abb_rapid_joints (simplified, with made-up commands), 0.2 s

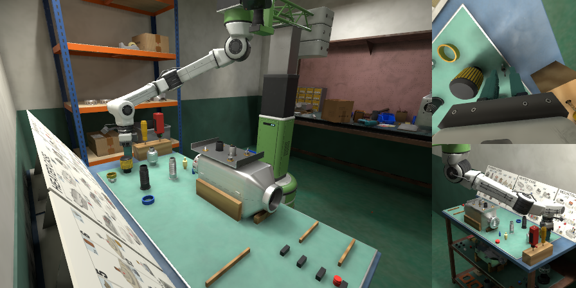R joints 59 66 -101 63 -107 71 35, 831 -195 49, 0 0 -100, -44 -90 0, 26. Torso joints 507. Base. Camera 1144 732 407, -65 -70 -30, -74 68 2
MoveAbsJ [59.4,66.4,-100.9,63.3,-107.2,70.6,35.4], v10, fine, tool0;
g_MoveTo 26.0;
Set_torso [507.2];
Set_base [0.0,0.0,0.0];

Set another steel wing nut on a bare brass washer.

MoveAbsJ [58.6,65.1,-101.3,60.8,-107.5,69.1,33.0], v100, fine, tool0;
Set_base [0.0,0.1,0.0];
